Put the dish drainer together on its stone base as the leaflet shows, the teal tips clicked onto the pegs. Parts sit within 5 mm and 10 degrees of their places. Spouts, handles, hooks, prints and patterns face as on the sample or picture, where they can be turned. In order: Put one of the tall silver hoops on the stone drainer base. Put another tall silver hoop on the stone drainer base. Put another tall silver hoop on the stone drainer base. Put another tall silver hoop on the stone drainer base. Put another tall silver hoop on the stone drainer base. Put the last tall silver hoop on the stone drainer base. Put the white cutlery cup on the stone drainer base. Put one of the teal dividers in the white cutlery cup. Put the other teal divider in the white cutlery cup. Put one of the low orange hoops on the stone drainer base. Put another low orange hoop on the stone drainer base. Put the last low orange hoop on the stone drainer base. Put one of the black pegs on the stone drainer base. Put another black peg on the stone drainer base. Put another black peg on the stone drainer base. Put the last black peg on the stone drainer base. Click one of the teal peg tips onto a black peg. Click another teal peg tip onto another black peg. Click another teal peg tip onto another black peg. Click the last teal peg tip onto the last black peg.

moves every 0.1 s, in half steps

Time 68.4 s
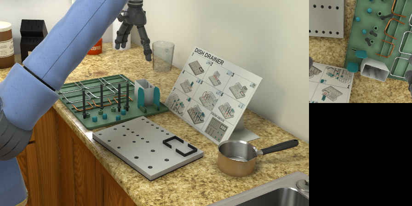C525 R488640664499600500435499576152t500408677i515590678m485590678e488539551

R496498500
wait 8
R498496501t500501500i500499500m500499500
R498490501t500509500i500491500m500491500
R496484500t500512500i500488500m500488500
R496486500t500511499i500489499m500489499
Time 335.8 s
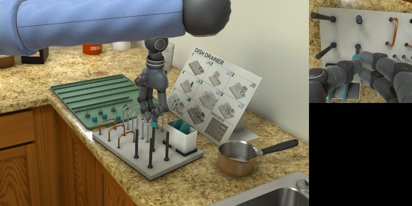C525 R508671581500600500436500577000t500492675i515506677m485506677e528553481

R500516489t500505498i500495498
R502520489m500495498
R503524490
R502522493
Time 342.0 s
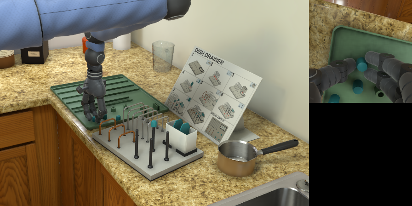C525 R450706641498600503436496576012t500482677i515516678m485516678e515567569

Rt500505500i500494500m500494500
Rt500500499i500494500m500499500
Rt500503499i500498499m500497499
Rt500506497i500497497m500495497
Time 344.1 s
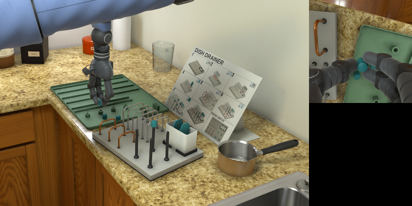C525 R459681632498600504435496576007t500484676i515513678m485514678e520552553

R563452430498500501500e529478397
R568462426e531486385
R572470425e527492382
R571474423e522498384
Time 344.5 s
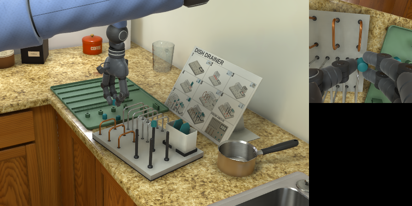C525 R474674616497600504435495576007t500484676i515513678m485514678e526548530

R571474423e517502384
R571474423e514506381
R571472423e508504381
R573474422e503508385
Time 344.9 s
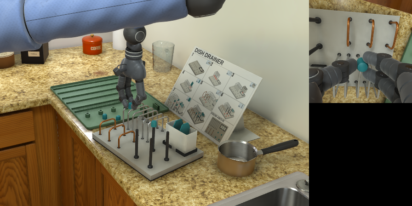C525 R490669599497600504435495576007t500484676i515513678m485514678e529548504

R574474424e499514387
R574474424e494518391
R571474423498502501500e490520390
R570474426e487522400
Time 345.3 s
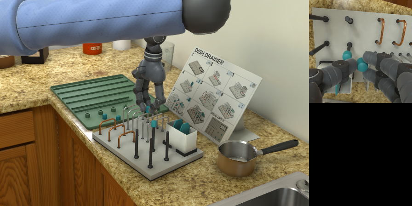C525 R506664583496600504436495577007t500484676i515513678m485514678e528551480

R568476426e485522405
R561484436
R553492443
R541506456
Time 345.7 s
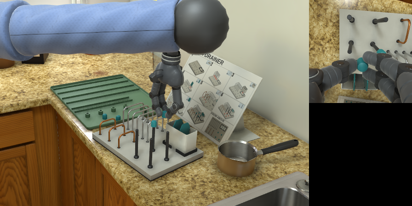C525 R519662569496600504436495577007t500484676i515513678m485514678e524556462

R529516469
R516524481
R509524490
R500518496
